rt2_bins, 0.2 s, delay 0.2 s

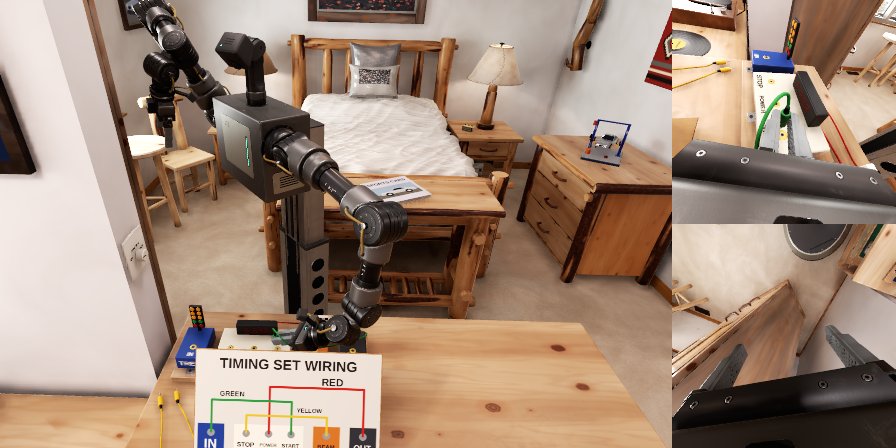R 331 -93 1381, 6 -28 -96, 13 95 -27, 110. L 280 485 939, 51 -74 -44, -82 -57 0, 12. Base. Camera 658 1229 1796, -53 -68 -51, -80 60 2

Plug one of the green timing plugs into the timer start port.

0 128 128 128 128 128 128 0 125 127 123 128 128 128 255 128 128 128
